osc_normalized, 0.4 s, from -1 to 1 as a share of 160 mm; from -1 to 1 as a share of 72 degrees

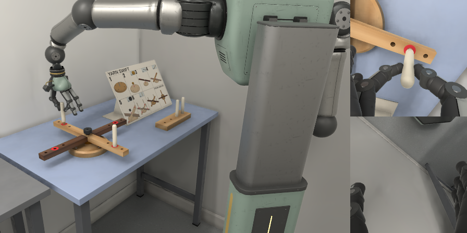R 366 -237 905, 1 0 -100, 0 100 0, 126, tips 0 -75 145, 23 74 147, 0 74 147, -23 74 147. L 439 704 971, 1 -3 -100, 49 87 -2, 10, tips 0 14 144, 23 -80 145, 0 -13 146, -23 -78 145. Base. Camera -853 467 1477, 90 -19 -39, -18 -98 5

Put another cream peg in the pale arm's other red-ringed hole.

[0.002, -0.001, -0.001, 0.000, 0.000, 0.000, -1.00, 0.000, 0.000, 0.000, 0.000, 0.000, 0.000, 0.000, 0.000, 0.000, 0.000, 0.000, 0.000, 0.022, 0.028, -0.048, -0.052, 0.037, -0.001, 1.00, 0.000, 0.000, 0.000, 0.000, 0.000, 0.000, 0.000, 0.000, 0.000, 0.000, 0.000, 0.000, 0.000, 0.000, 0.000]
